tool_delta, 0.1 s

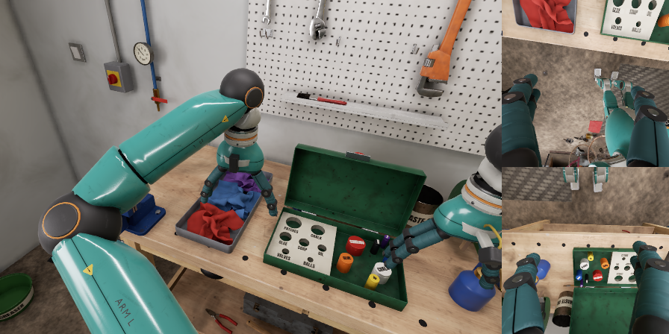R 333 370 276, 0 100 0, -96 -1 29, 126, tips 0 -75 146, 12 74 147, -12 74 147. L -7 368 423, 0 100 0, 96 0 -28, 126, tips 0 75 145, 12 -74 147, -12 -74 147. Base. Camera 665, 3 55 83, 100 -5 0

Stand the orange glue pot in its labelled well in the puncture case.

R499501500500500500500 L501499500500500500500 B513522499
